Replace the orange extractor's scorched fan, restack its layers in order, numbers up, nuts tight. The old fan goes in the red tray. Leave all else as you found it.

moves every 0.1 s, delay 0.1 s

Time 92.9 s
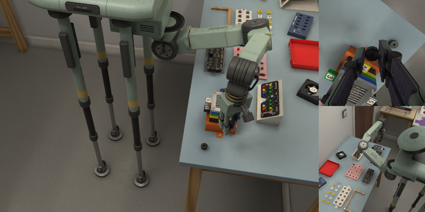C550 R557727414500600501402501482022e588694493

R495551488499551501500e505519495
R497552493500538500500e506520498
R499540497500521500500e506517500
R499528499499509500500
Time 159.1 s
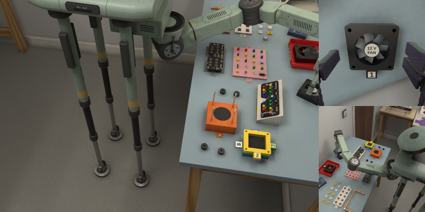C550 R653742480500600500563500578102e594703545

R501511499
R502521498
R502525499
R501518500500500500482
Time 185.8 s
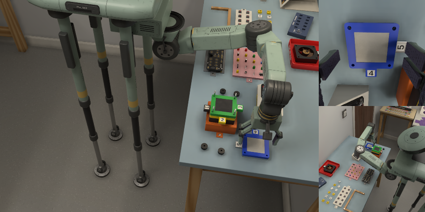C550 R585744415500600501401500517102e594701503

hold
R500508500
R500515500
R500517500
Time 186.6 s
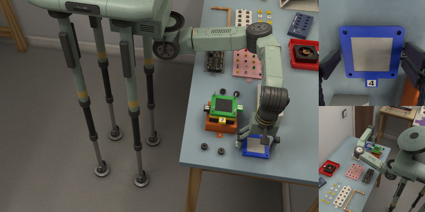C550 R585750415500600500401500516093e595704504

hold
hold
R500500500500500500492
hold
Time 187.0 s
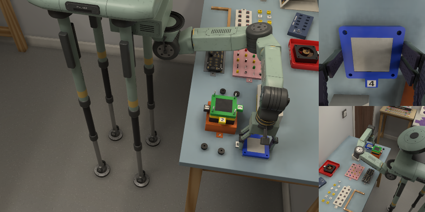C550 R585750415500600500401500516089e595704504

R500498500
R500486500
R500470501
R497452504
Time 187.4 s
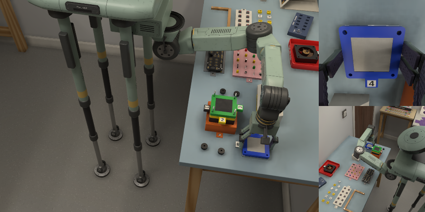C550 R585745415500600500401500516089e594702504

R493440508
R486438515
R479443523
R470456534
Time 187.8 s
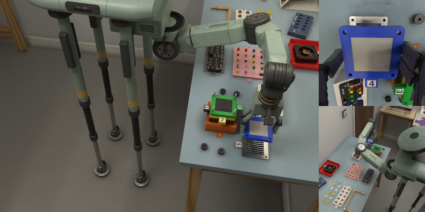C550 R581723420500600500401500516089e590689506

R462470543
R458493548
R460510546
R470520535
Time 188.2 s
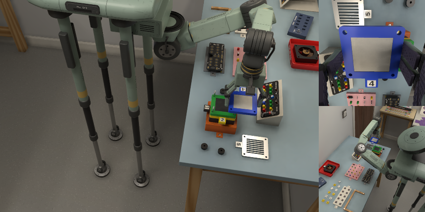C550 R565713437501600499401502516089e589685520

R482522521501500502500
R492516509
hold
hold
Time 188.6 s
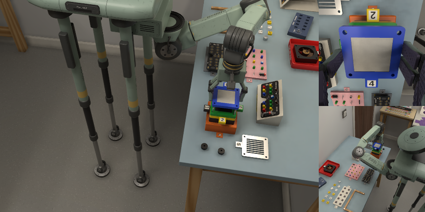C550 R559720445500600500401500516089e591687525

hold
R500501500
R500503500
R500505500
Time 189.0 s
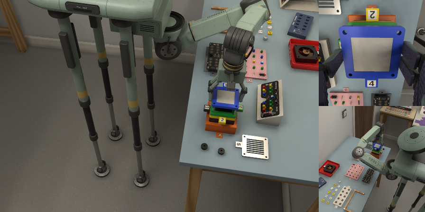C550 R559721445500600500401500516089e591687525

R500506500
R500506500
R500505500
R500505500
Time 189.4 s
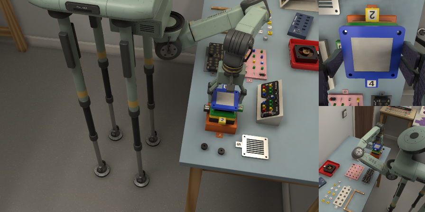C550 R558723445500600500401500516089e592689525

R500506500e502505499
R500505500e502505499
R500503500e501503499
hold
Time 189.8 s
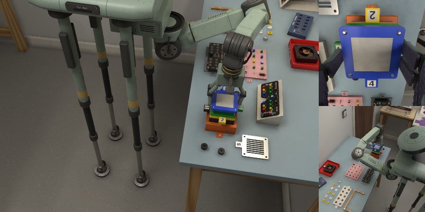C550 R559725445500600500401500516089e592690525

hold
R500507500
R500513500
R500510500
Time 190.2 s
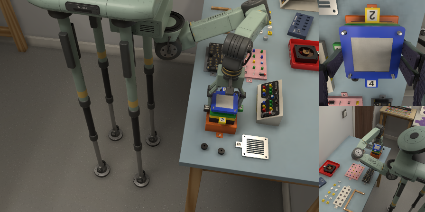C550 R558729445500600500401500516089e593691525

R500504500
hold
hold
R500500500500500500513
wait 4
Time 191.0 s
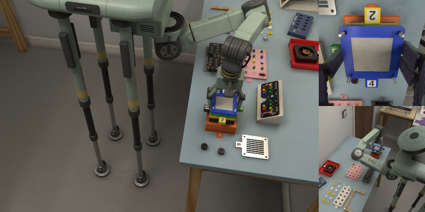C550 R558729445500600500401500516089e593692525

R500498500
R500486500
R501473498500497500500
R507469492500484500500
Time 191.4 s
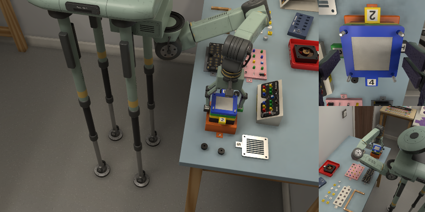C550 R559725445500600500401500516102e592689525

R515475483500468500500
R527494470500453500500e491484485
R536512460500444500500e498499474
R540529455500441500500e505514468
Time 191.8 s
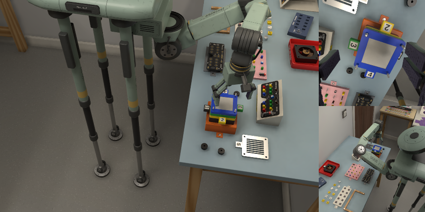C550 R567718436500600500406500465102e588683518

R539538456499444499500e506520468
R535546461499447499500e505519473
R529549468499452499500
R517543481499467499500
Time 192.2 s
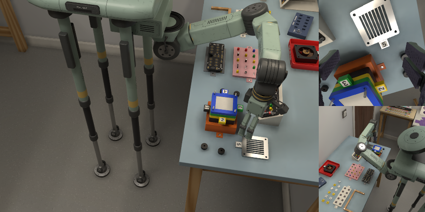C550 R582735419499600501460500408102e590690506

R507534491499482499500
R501519498499493499500
R500508500
hold
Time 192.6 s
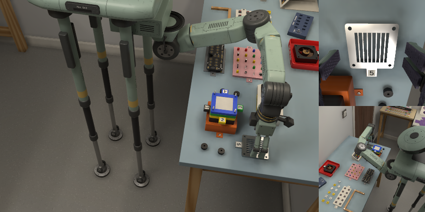C550 R585746415500600500484500401102e591693505

hold
R500508500
R500515500
R500516500
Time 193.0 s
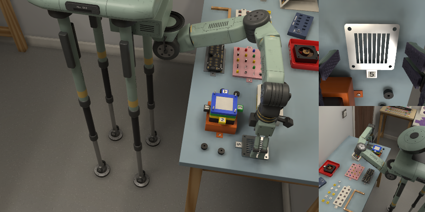C550 R585749416500600500483500401102e592694506

R500512500500499501481
R500506500
R500502500500500500500
hold
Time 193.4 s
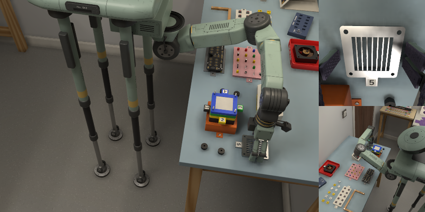C550 R585752416499600500484500401096e592695506

hold
hold
hold
hold
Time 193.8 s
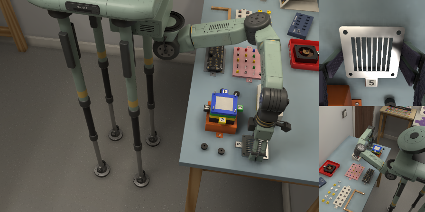C550 R585752416500600500484500401089e592695506

R500498500500500500490
R500488500
R500474500
R499461500
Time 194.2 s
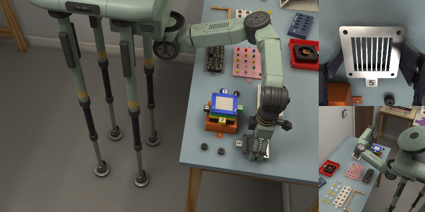C550 R585747416500600500484500401089e591693506

R498453501
R494447507
R488443514e494487504
R479447525e497490512
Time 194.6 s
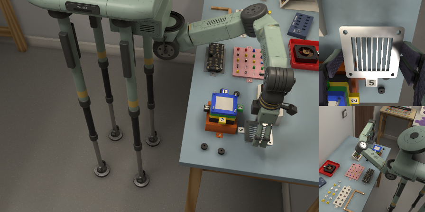C550 R583726418500600499484499401089e588685507

R470456534e497486521
R464471541
R460484545
R460500545
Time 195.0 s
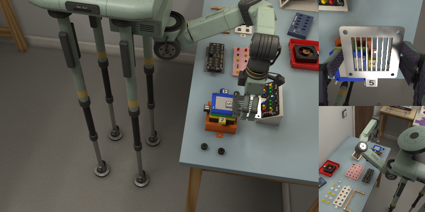C550 R568712434501600499484499401089e586679519

R466512539
R478521525
R490523511
R498516502
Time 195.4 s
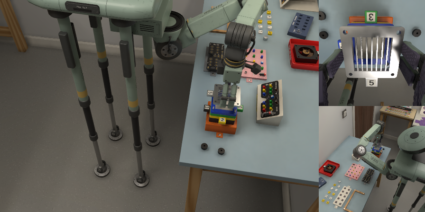C550 R559719445500600500484500401089e587680528

hold
R500500500500501500500
hold
hold
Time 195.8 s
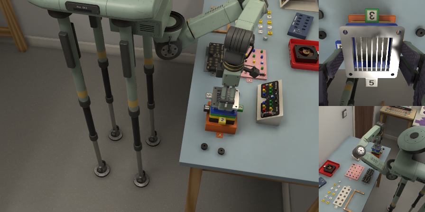C550 R559720445500600500483500401089e588681528

hold
R500502500
R500504500
R500505500500499500500
R500505500
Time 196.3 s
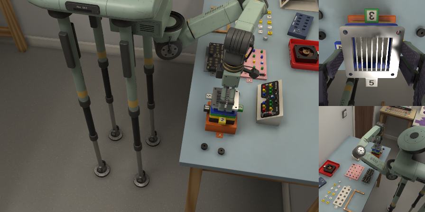C550 R559722445500600500484500401089e588681528

R500506500
R500506500
R500506500e503506499
R499505500
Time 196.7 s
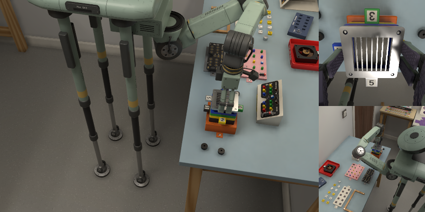C550 R559724445500600500484500401089e589683528

R499504500
R500502500
hold
hold
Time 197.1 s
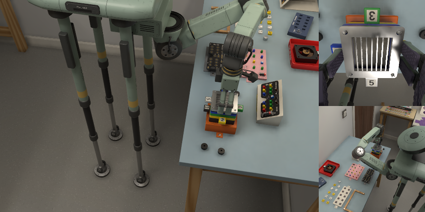C550 R559726445500600500484500401089e589684528

hold
R500502500
R500504500
hold
R500501500
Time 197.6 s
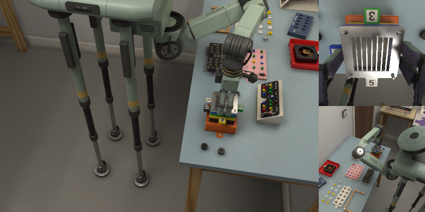C550 R559727445500600500484500401089e589684528

hold
hold
R500501500500500500513
hold
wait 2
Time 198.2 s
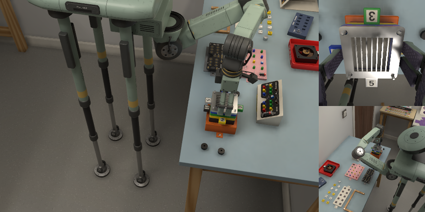C550 R559727445500600500484500401101e589684528

hold
R500497501
R500486501
R501474504500501500500
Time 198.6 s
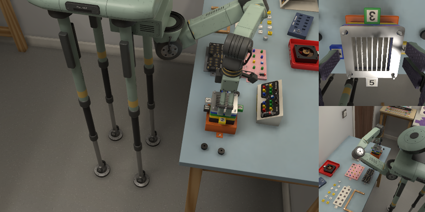C550 R559725445500600500484500401102e589683528

R503469518500504500500
R506473537500508500460
R509487552500511500460e503517543
R511503560501513500460e505529550
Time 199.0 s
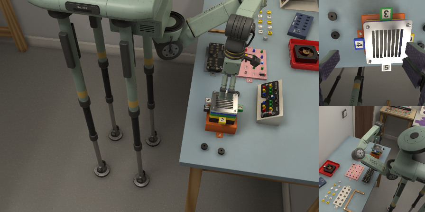C550 R561715462500600499472499404095e588684540

R511521560501513500460e498529559
R510534554501512500460e486520564
R506547536501508500460e485515551
R503553516501503501460
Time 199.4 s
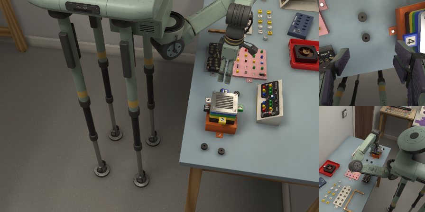C550 R565727480500600499459499409065e584694564

R500548504
R500536501
R500518500
R500506500
